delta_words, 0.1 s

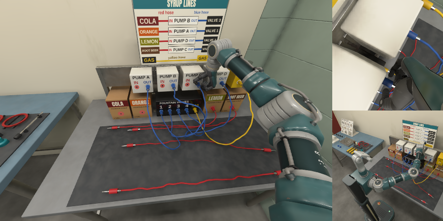R 175 343 591, -62 76 18, 78 61 11, 17, tips 16 24 107, 17 70 108, 7 43 70, -10 41 60, -22 39 55. Base. Head -6 41. Camera 568, 0 66 75, 100 0 0

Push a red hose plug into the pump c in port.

R right 4 up 4 near 4 open 1t501500500i500499500m500501503r500499505l500500502 B500500500 E500500
